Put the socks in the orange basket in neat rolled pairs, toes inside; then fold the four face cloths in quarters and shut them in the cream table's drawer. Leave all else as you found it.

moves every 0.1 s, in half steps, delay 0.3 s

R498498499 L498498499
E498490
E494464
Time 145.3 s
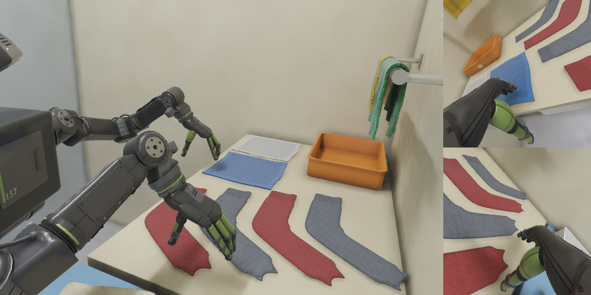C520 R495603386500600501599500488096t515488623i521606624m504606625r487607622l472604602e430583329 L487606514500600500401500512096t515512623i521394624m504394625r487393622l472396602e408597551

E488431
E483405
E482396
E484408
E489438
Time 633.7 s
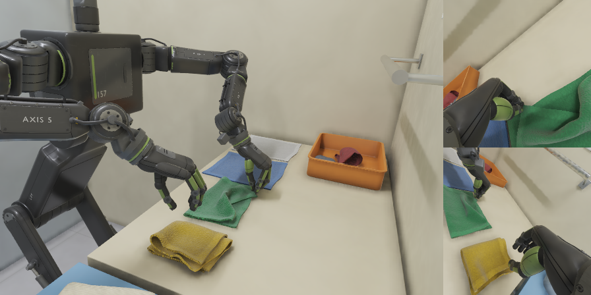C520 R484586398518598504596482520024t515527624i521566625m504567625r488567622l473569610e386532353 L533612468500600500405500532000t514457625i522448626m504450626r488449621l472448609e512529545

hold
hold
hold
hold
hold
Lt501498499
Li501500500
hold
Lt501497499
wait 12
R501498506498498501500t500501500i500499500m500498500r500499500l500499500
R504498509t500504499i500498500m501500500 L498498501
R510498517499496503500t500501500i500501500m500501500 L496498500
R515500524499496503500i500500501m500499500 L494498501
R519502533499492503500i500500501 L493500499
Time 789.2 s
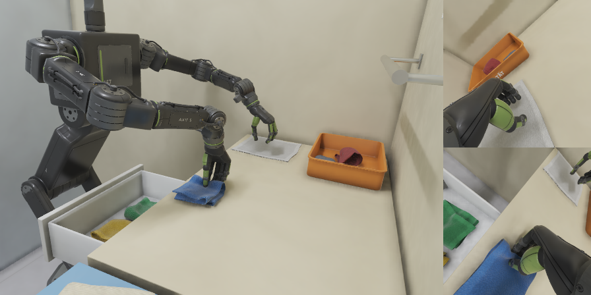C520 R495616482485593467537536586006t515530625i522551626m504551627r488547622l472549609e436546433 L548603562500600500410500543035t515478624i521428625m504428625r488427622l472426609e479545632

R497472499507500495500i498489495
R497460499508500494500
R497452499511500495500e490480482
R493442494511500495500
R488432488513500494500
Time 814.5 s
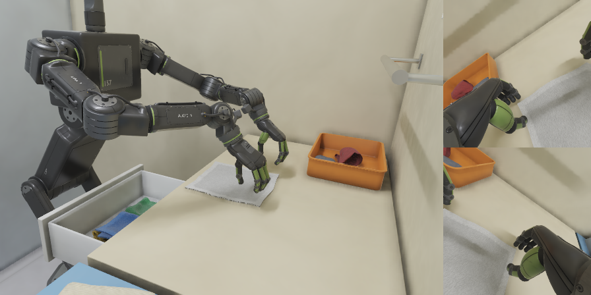C520 R527604462502599513592504460040t515519624i521574626m504575625r488575622l472577609e433551432 L549604509492599490408497540040t515481624i521426625m504426625r488426622l473423609e492558591

R497498499 L495496498
hold
hold
R497498499
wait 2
R506502498 L505502496
R515506495 L514506492
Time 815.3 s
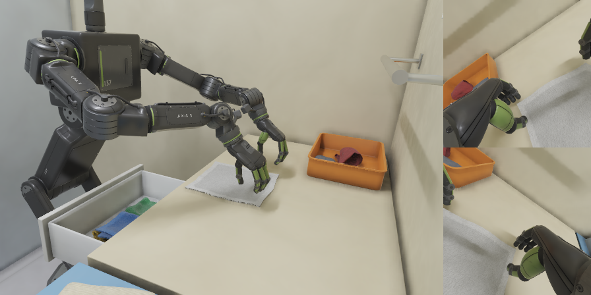C520 R527604462502599513592504460040t515519624i521574626m504575625r488575622l472577609e433551431 L548604509492599490408497540040t515481624i521426625m504426625r488426622l473423609e492558591

R525512493 L522514490
R529518492497500499500e523496527 L524520490
R523522492 L520524491
R517522495499500498500 L513524494499500498500
R507528497 L506528498
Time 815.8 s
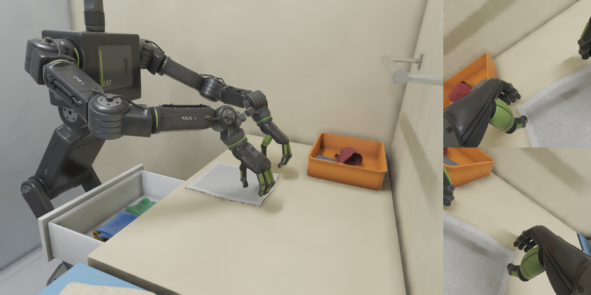C520 R532608460502599512592503460040t515519624i521574626m504575625r488575622l472577609e436551435 L553608507492599490408497540040t515481624i521426625m504426625r488426622l473423609e493559586

R500530500 L499528498
R497526499 L497526499
R496520500 L496520500
R498508501
L498500501
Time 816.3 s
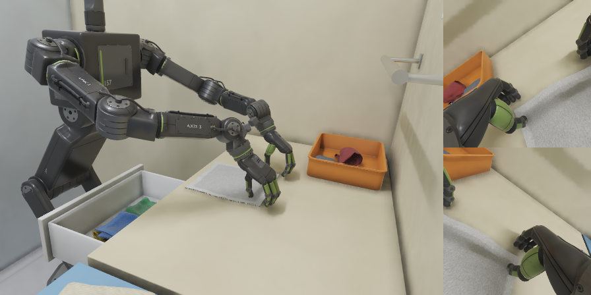C520 R535615460502599512592503460040t515519624i521574626m504575625r488575622l472577609e438553439 L555615506493599490408497540040t515481624i521426625m504426625r488426622l473423609e492561583

hold
Rt500501500
R496500500t500505500i500494500m500495500r500495500l501496500 Lt500495500i500505500m500504500r500506500l500506500
R492500501 L493498503
R488500503t500505500i500493500m500495500r500495500l500496500 L489498505501500502500i500506500m500504500r500506500l500505500
R487500506501500502500t500504500i500493499m500495500r500495500l500496500 L489498505t500496500i500506500m500504500r500506500l500505500
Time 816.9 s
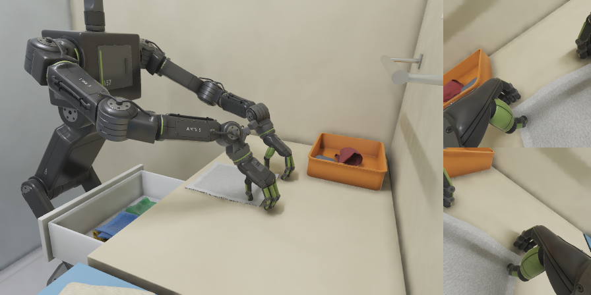C520 R535616460502599512592503460040t515519624i521574626m504574625r488575622l472577609e438555440 L555617506493599490408497540039t515480624i521426625m504426625r488426622l473424609e491562583

R489500505t500503500i500493499m500495500r500495500l500496500 L490498502t500497500i500506500m500504500r500506500l500505500
R490500502501500502500t500503500i500494500m500495500r500495500l500495500 L490498502t500496500i500506500m500504500r500506500l500505500
R492500501501500502500t500503500m500495500r500495500l500495500 L493498503501500502500t500496500i500506500m500504500r500506500l500504500
R492500501t500503500i500496500m500495500r500495500l500495500 L493498503t500496500i500506500m500504500r500506500l500504500
R490500502501500502500t500503500i500494500m500496500r500495500l500494500 L492498501501500502500t500496500i500506499m500504500r500506500l500504500
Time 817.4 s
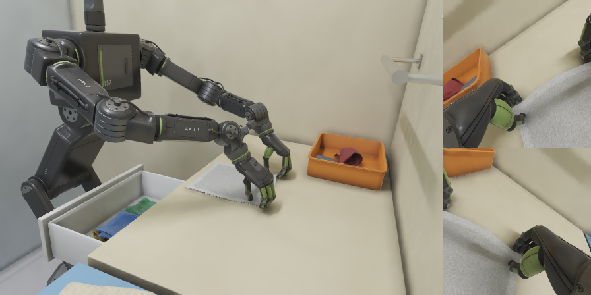C520 R533616460501599512592504460022t515527624i521562625m504565625r488566622l473570609e437555438 L553617506492599490408496540024t515473624i521436626m504433625r488437622l473433609e491562585

R490500502502500504500t500503500m500496500r500495500l500494500 L493498503502500504500t500496500i500507499m500504500r500506499l500504500
R493500503502500504500t500503501i500494500m500496501r500495500l500494500 L493498503502500504500t500496500i500506500m500504500r500506499l500504500
R494500502t500503501i500494500m500496501r500495500l500494500 Lt500496500i500505500m500504500r500506500l500504500
Rt500504500i500494499m500495500r500495500l500494500 Lt500495500i500506499m500505500r500505500l500504500
Rt500505500i500494499m500495500r500494500l500494500 Lt500495500i500506499m500505500r500504500l500505500
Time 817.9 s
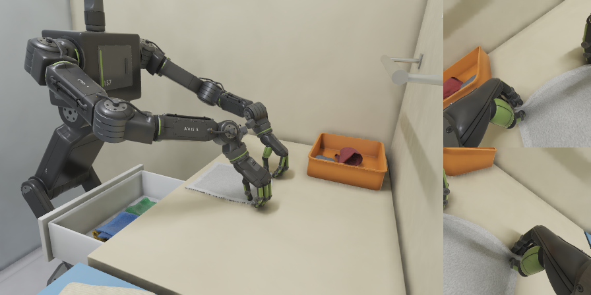C520 R531616461499599513592506460009t516533624i521555626m504558625r488558622l472561609e437555438 L552617507489599491408494540010t515468624i521445625m504439625r487446622l472440609e491562585

Rt500506500m500495500r500494500l500494500 Lt500494500i500506499m500505500l500505500
Rt500507500m500495500r500495500l501495500 Lt500493500m500505500l500505500
Rt500505499m500498499 Lt499492499m500506500l500505500
Rt501513496i499492497m500496498 Lt499490499m500506500
Rt501519493i499489496m500494497 Lm500506499
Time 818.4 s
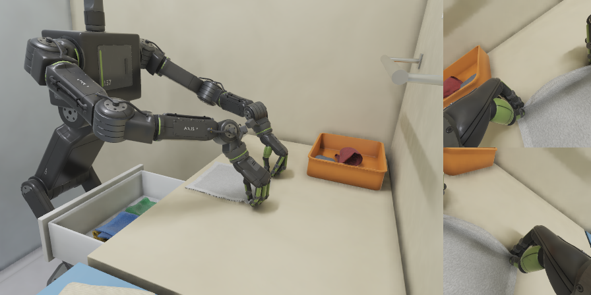C520 R531616461499599513592506461001t515535626i521551626m504552626r487549622l472551610e437555438 L551617507489599491408493540000t516464625i522451625m504446626r487453622l472447609e491562585

Rt502523492i498487495m500493497 Lt501488496i499503499m500503498
Lt501480493i498507497m501507496
Lt502475491i498510496m501509496
hold
hold
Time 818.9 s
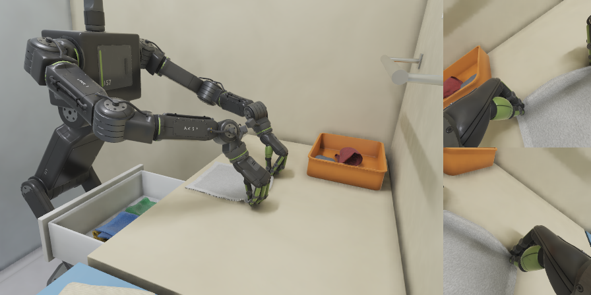C520 R531616461499599514592507461000t515536625i520550625m503550626r488547622l473549610e437555438 L551616507489599491408493540000t515461626i521453625m503448627r487453622l472451609e491562585

L496496502i499509496
L496490502t502487496i500500499m501500498r499493501l498493501
L500490500t501507499i502484502m501486499r499483501l498483502
L501490497502500499500t501521499i501474502m500474501r500474501l500476501
L502492495t501525499m501481499r500482500l502478499
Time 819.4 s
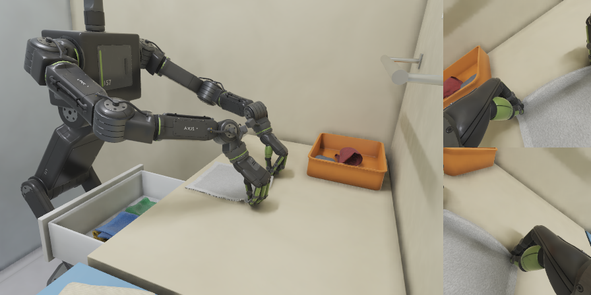C520 R531616461499599514592507461000t514536625i519550625m503549626r488547622l473549610e437555438 L551616507489599491408493540000t514460626i520453624m503449627r487453622l472451609e491562585

L502490495503500497500t500517499i500485499m501488498r501491499l502487498
L502490495502500495500m501496498r501494499
L502490495502500495500t500501500
L504490494503500497500
L505490496503500497500
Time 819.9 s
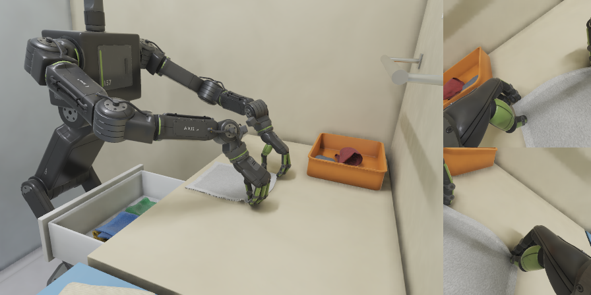C520 R531616461499599514592507461000t514536625i519550625m503549626r488547622l473549610e437555438 L552614507490599493408493539040t515481625i521427626m504425626r487428622l472423610e491561584

L503492497503500497500
L503492497503500497500
L502492495
L501494497501500497500
Le505492496
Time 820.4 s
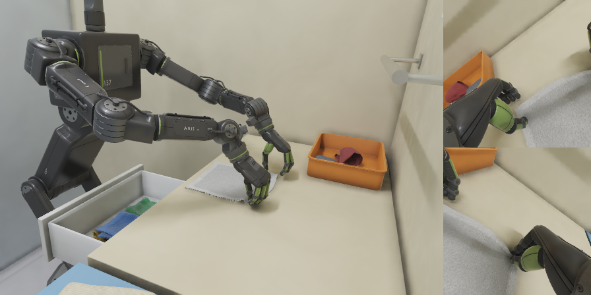C520 R531616461499599514592507461000t514536625i519550625m503549626r488547622l473549610e437555438 L554612506494600496408496539044t515483625i521424626m504423625r488423622l472422609e492560582

hold
L498496501
hold
hold
L497502499
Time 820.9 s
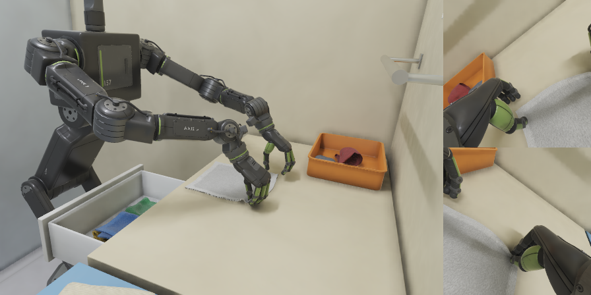C520 R531616461499599514592507461000t514536625i519550625m503549626r488547622l473549610e437555438 L554612505495600496408497539044t515483625i521424626m504423625r488423622l472422609e493559582

L497506499501500502500
L497510499
L498512501
L497514499
L497514499501500502500
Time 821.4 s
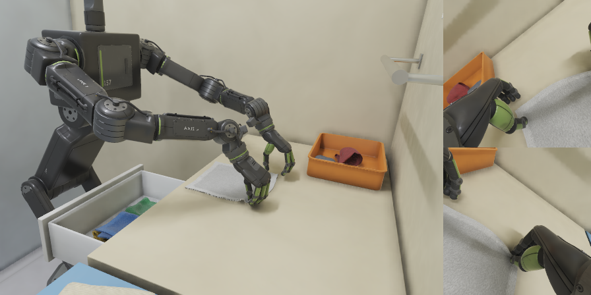C520 R531616461499599514592507461000t514536625i519550625m503549626r488547622l473549610e437555438 L554613505494600497408496539044t515483625i521424626m504423625r488423622l472422609e492559581

L497510499
L500506500
hold
L498500501
hold
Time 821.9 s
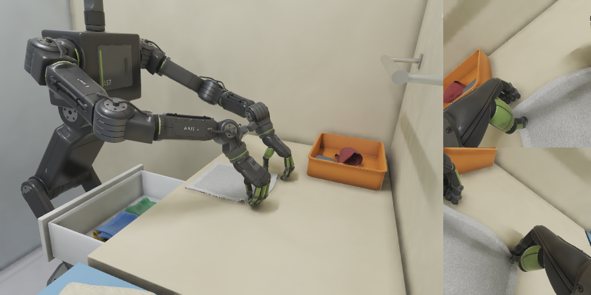C520 R531616461499599514592507461000t514536625i519550625m503549626r488547622l473549610e437555438 L554617505493600497408495539044t515483625i521424626m504423625r488423622l472422609e492560580

hold
L493500503t500494500i500506500m500504501r500505500l501506500
L489500505501500502500
L489500505502500504500t500494500i500506500m500505500r500505500l500506500
L491500504502500504500t500495500i500506500m500505500r500505500l500505500
L490500502502500504500t500495500i500506500m500505500r500505500l500505500
L490500502t500495500i500506500m500505500r500505500l500505500
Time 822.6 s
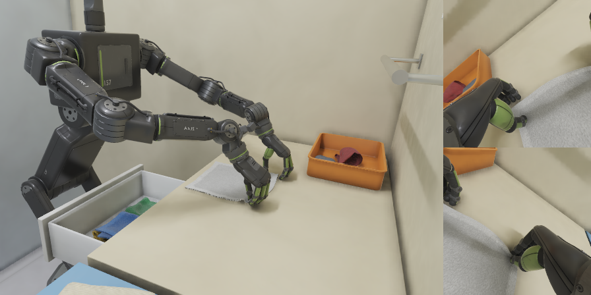C520 R531616461499599514592507461000t514536625i519550625m503549626r488547622l473549610e437555438 L553617506493600497408495539035t515478625i521429626m504427625r488427622l473427609e492560581

L492500501502500504500t500495500i500506500m500505500r500505500l500505500
L493500503502500504500t500495500i500506500m500504501r500505500l500505500
L493500503502500506500t500495500i500507500m500504501r500505500l500505500
L493500503502500506500t500495499i500507499m500505500r500505500l500505500
L492500501502500506500t500495500i500507500m500505500r500505500l500505500
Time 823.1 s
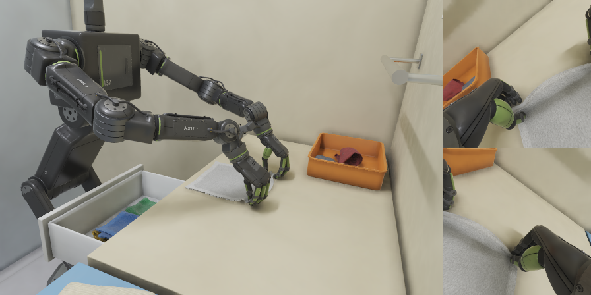C520 R531616461499599514592507461000t514536625i519550625m503549626r488547622l473549610e437555438 L552617506490600498408492539020t515471625i521438626m504434625r488434622l472434609e492560581

L494500501502500506500t500495500i500506500m500505500r500506500l500505500
Lt500495500i500508499m500505500r500506500l500505500
Lt499493499i500508498m500505500r500506500l500505500
Lt499497499m500505500r500506500l500505500
Li499503499m500505500r500506500l500505500
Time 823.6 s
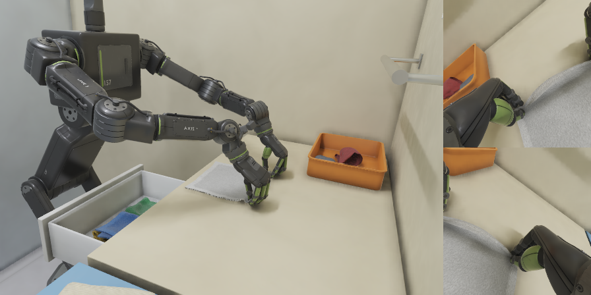C520 R531616461499599514592507461000t514536625i519550625m503549626r488547622l473549610e437555438 L550617507485599500409486539006t516466625i521446627m504442625r488444622l472443609e492560580

Lm500506500
Lm500506500l501502500
Lt500492498i500503499m500502499
Lt501485496i499507498m500502498
Lt502479493i499510496m500504497
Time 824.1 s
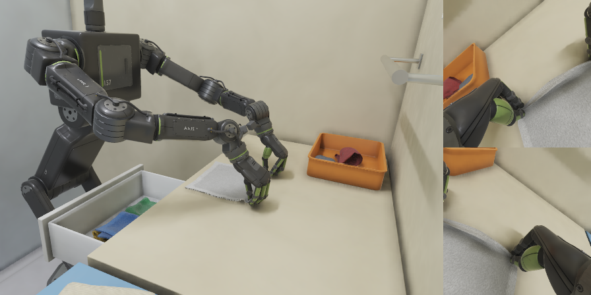C520 R531616461499599514592507461000t514536625i519550625m503549626r488547622l473549610e437555438 L550617507485599501409486539003t515467625i521450625m504449626r488452622l472450609e492560580

Lt502477492i499511495m500505497
hold
L498498501
R497496499 L498494501
R496490500 L496488502497500497500
R494480501498500496500 L496478502493500494500
R490466502498500494500 L493470505490500491500
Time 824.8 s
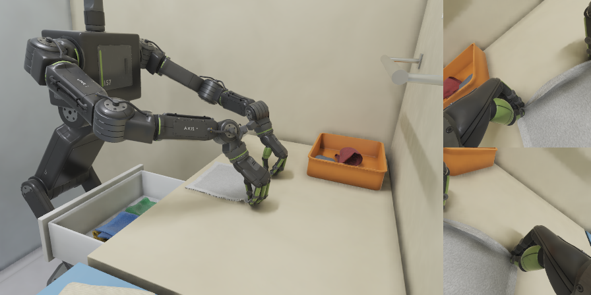C520 R531616461499599514592507461000t514536625i519550625m503549626r488547622l473549610e437555438 L550617507485599501409486539000t515464625i523450625m504449625r488453622l473451609e492560580

R485456506497500493500 L488460507487500490500
R482452508495500489500 L482454510485500487500
R474452511494500485500e480486469 L476452510487500484500
R466454513492500482500 L471454513489500481500
R459460516492500482500 L461456517491498480500
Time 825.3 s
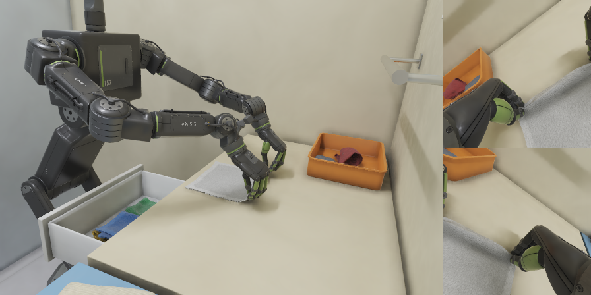C520 R529609462503599512592502460000t514536625i519550625m503550626r488547622l473549610e434553433 L549610508492599492408495540000t515464625i523450625m504449625r488453622l473451609e492560590

R453466518492500482500 L456460519491500480500e489498550
R453476518491500480500 L454470520491500480500
R452484519491500480500 L452480521491500480500
R450490522492500482500 L449486522492500482500
R449492522490500482500 L447488523492500482500
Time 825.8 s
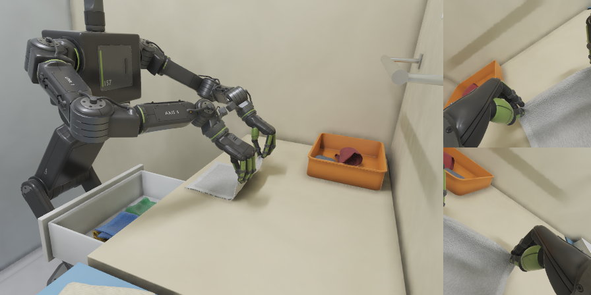C520 R520598466520598504590483461000t514537625i519550626m503550626r488547622l473549610e425553425 L540599511510598483409516539000t515463625i523450626m504449626r488453622l473451609e488561604

R447494523489500481500 L447492523491500480500
R447498523491498480500e475518493 L447498523491500480500
R449508522492498482500 L447506523491500480500i497512495
R450516520492500482500 L449514522492500482500
R450524520492500482500 L450520522492500482500
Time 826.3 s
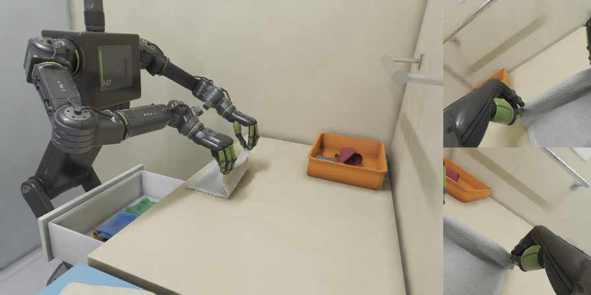C520 R509596471536593497586465462000t514537625i519551626m503550626r488547622l473549610e419558422 L529596516526593476414534538000t515463625i523449626m504449626r488453622l473451609e482565613

R452528521492500482500 L452524521492498482500e462522528
R456528519493500483500 L456530519492498482500
R461528517494500485500 L461530517493500483500
R469528514493500488500e485522506 L469528514494500487500
R476524510494500492500 L476522510496500491500
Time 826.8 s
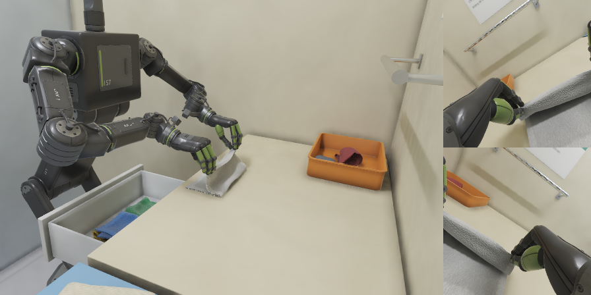C520 R495601476553584490578447466000t514537625i519551626m503550626r488547622l473549610e410568423 L514600522543584468422553534000t515463625i522448626m503448626r488453622l473451609e470572623

R485516506497500493500 L485516506497500493500
R491510504 L493510503
R494504501 L496504502499500498500
hold
hold
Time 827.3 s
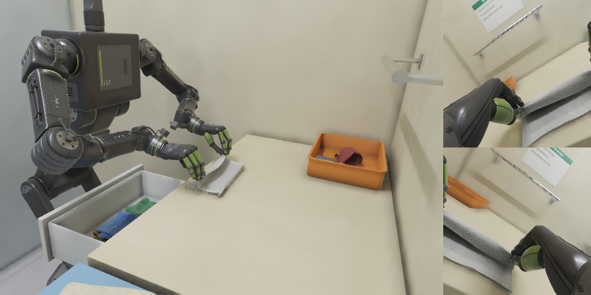C520 R489607479561578487572439469000t514537625i519551626m503550626r488547622l473549610e407573425 L508607525551578465428561531000t515462625i522448626m503448626r488453622l473451609e464576626

hold
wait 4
R493504503499500498500 L493502503
R487512506 L487510506499500498500
R481520506498500496500 L482518508498500496500
R483520505 L482522508498500496500
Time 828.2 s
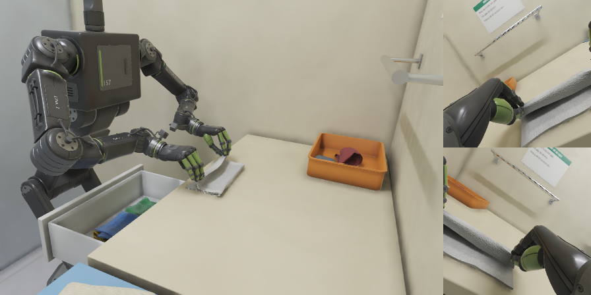C520 R488608479561578487572438469000t514537625i519551626m503550626r488547622l473549610e407573425 L508608525551578464428562531000t515462624i522448626m503448626r488453622l473451609e463576626

R485522505498500496500 L485522505498500496500
R488518503498500496500 L490520502
R492512501 L494510502499500498500
L496502502
hold
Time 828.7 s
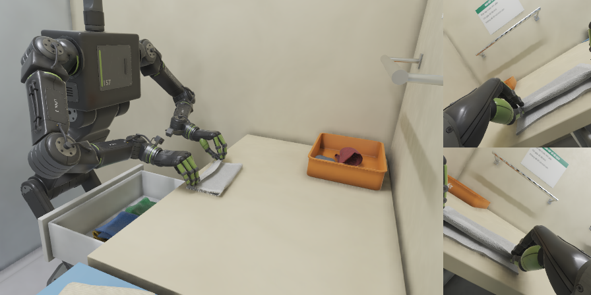C520 R485613481563576486571436469000t514537625i519551626m503550626r488547622l473549610e404576426 L504613527553576463429564531000t515462624i522448626m503448626r488453622l473451609e460578627

hold
R500494500t502519493i501489496m501496497r500501500l499501500 L500494500t502484494i498511496m501504498r500499500l499499500
R502490499t501508497i502499499m501503499r499508500l498507501 L502490499t501493497i499502498m501498498r499492500l498493501
R503490497t501497499i502510501m501512500r500513501l499513500 L504490498t500504499i500489500m500490499r500488500l499487501
R503492497t500493499i500509499m501513500r500514500l500515500 L502492499t500508500i500487500m500489500r500486500l500485500
Rt500492499i500516500m500510500r501510499l501509499 L500492500t500510501i500489499m500490500r500490500l501491499
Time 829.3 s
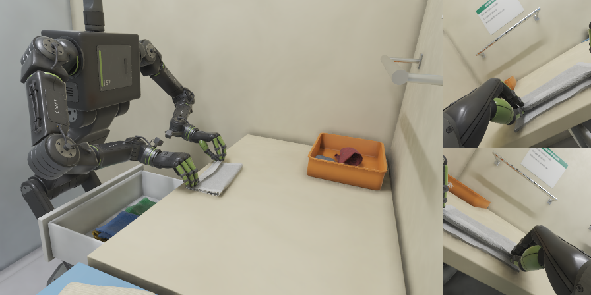C520 R485613481563576486570436469000t515537625i521551626m503551626r487549622l472551610e404577427 L504613527554576463430564530000t515462624i521448626m504447626r487450622l472449610e459578627

R498494501t500495500i500511498l501506499 Lt500506500i500495499m500496500l501495499
R498496501i500505500 Lt500502500i500499500
hold
R493498503e504496498 L492498501i500501500
R485498506 L485498505
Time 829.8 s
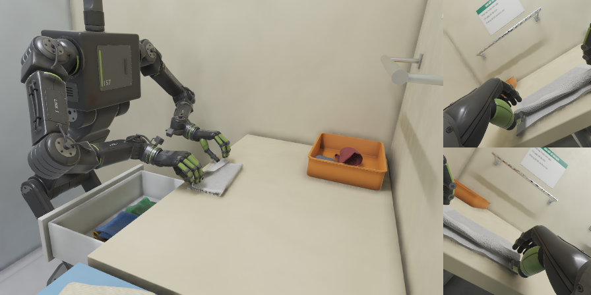C520 R485612481563576486570436469021t515529624i521566625m504564625r488564621l472566609e404576427 L505612527554576463430564530021t515471624i521435625m504435625r487436622l472434609e460578627

R476496510 L475496509e497496508
R471496513 L472496512e496496511
R474496509 L476494510e495496509
R481494506 L479492507
R489488505502500504500 L486488504502500504500
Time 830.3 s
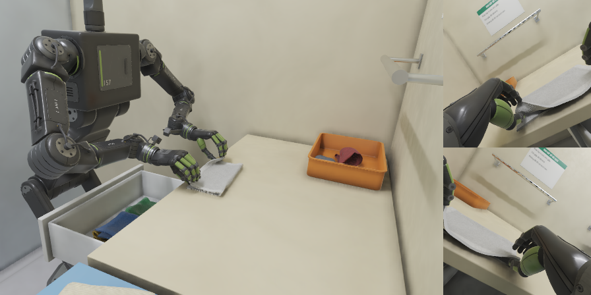C520 R482612482563576486570436469021t515529624i521565626m504565625r488564621l472567609e404576427 L502612528554576463430564531021t515471624i521436625m504435625r487436622l472434609e459577628

R493482503504500509500 L493484503504500509500
R496474502505500511500 L496476502505500511500
R496470502504500509500 L496470500505500511500
R498472501503500507500 L496470500505500507500
R498480501502500506500 L498478501504500505500
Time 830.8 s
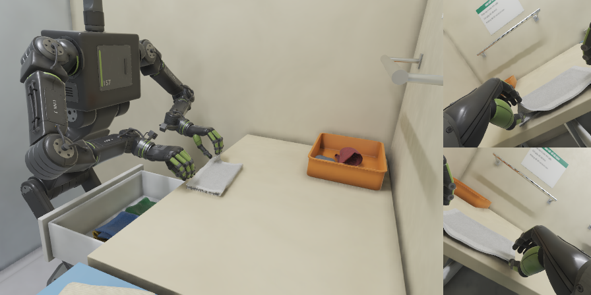C520 R478608484559580487574440468021t515529624i521565626m504565625r488564621l472567609e403576426 L498608530550579465426560532021t515471624i521436625m504435625r487436622l472434609e459575631

R497488499 L498488501
R497494499
hold
R498498501
hold
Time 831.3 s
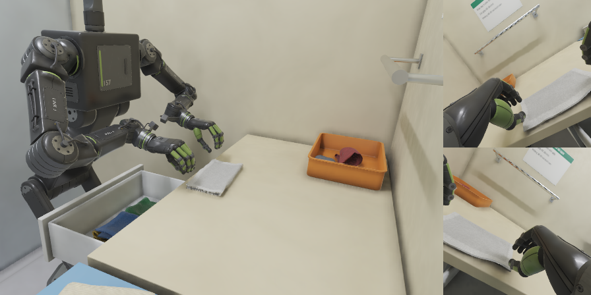C520 R478604484556582489576444467021t515529624i521565626m504565625r488564621l472567609e404575425 L498604530546582467424556533021t515471624i521436625m504435625r487436622l472434609e461574631

hold
R496498495t500492500i500508500m500508500r500508500l500508500 L499496498500502500500t500512500i500487500m500488500r500487500l500487500
R493496490 L503496497501502502500t500516500i500484500m500484500r500486500l500485500
R491494480501500502500e490482482 L507492495503504503500t500513500r500487500l500487500
R487490471e484476474 L508490492505508507500
R483488461501500502500e473472468 L511486491508510508500m500499500
R480488454e461470465 L512486488508512509500
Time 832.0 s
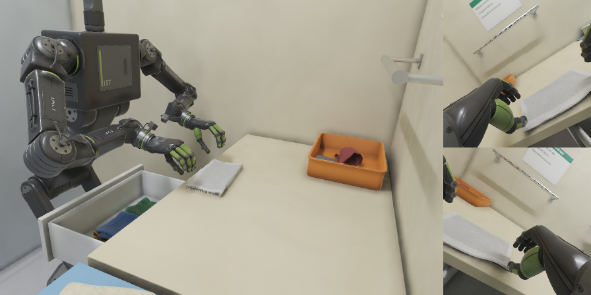C520 R477604482556582489576444467034t515522624i521572626m504572625r488571621l472574609e403574424 L498604529545583467424555534046t515483624i521423625m504422625r487423622l472421609e462573631

R478488449501500502500e455464463 L515484485509516511500
R476490445e451462462 L516484482513518514500
R476492445501500502500e448460466 L515484480515520515500
R475494448503500503500e448458470 L515486478515522515500
R475494448 L510488478513522514500
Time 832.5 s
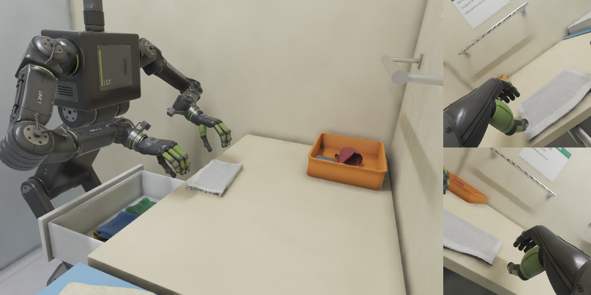C520 R472601469554583489577446467036t515521624i521572626m504572625r488572621l472575609e393564414 L502601526532590470424543549052t515487624i521420625m504420625r487419622l472417609e470566629

R473496448501502502500 L507492477512522512500
R473498448498502501500 L506496478512524508500
R473498448 L503498477511526506500
R471498449499500503500 L501496473511526504500
R471498449 L498498470512526503500
